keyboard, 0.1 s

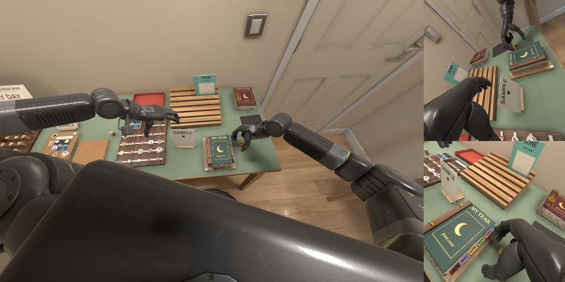R 130 609 308, -26 90 -34, -43 21 88, 61, tips 15 11 125, 24 89 125, 6 84 125, -10 40 66, -21 39 59. L -207 507 330, 0 100 0, -87 0 -50, 96, tips 15 23 117, 21 -117 118, 4 -118 119, -13 -118 115, -28 -115 94. Base. Head 17 62. Camera 670, 0 88 47, 100 0 0

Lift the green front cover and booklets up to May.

R> a4 r2 s5 k7 e9 j2 x20 thumb 0 3 0 index 0 -3 0 middle 0 -4 0
